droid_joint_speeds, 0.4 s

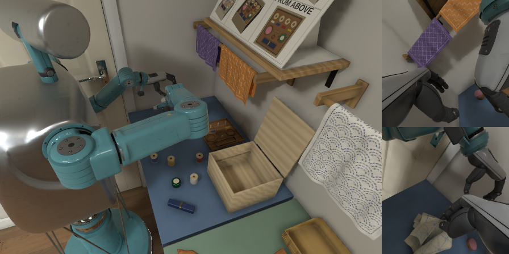R joints 97 3 -108 81 90 -35 1, 473 126 119, 0 0 -100, 23 97 0, 0, tips 16 46 121, 21 57 125, 4 54 123. L joints 17 22 -10 130 4 -67 22, 541 231 192, 53 -2 -85, -85 3 -53, 52, tips 16 -13 124, 21 -80 125, 4 -81 126. Torso joints 277. Base. Camera 105 -642 807, 41 63 -67, 84 -54 2

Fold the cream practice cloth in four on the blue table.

[0.25, 0.07, -0.05, 0.21, -0.12, -0.03, 0.52, 1.00, 0.000, 0.000, 0.000, 0.000, 0.000, 0.000, 0.000, 0.000, 0.000, 0.00, 0.00, 0.00, 0.00, 0.00, 0.00, 0.00, 0.46, 0.000, 0.000, 0.000, 0.000, 0.000, 0.000, 0.000, 0.000, 0.000, 0.001, 0.000, 0.000, 0.000]
